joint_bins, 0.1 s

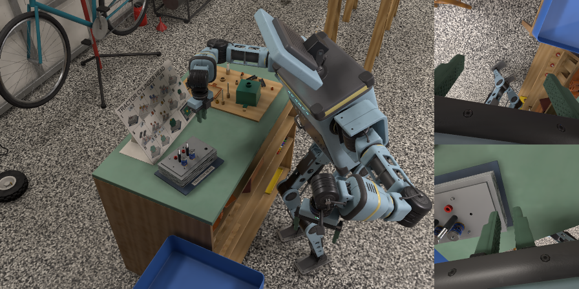R joints 113 45 -77 106 92 -102 123, 489 -218 184, 1 0 -100, -88 -47 -1, 18. L joints 96 87 -46 107 97 -115 65, 374 512 257, 0 0 -100, 70 -72 0, 110. Torso joints 425. Base. Camera 897 1117 1399, -24 -67 -70, -93 37 -4

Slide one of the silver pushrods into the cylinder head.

127 143 127 140 130 131 125 43 127 128 127 128 128 129 128 255 129 128 128 128
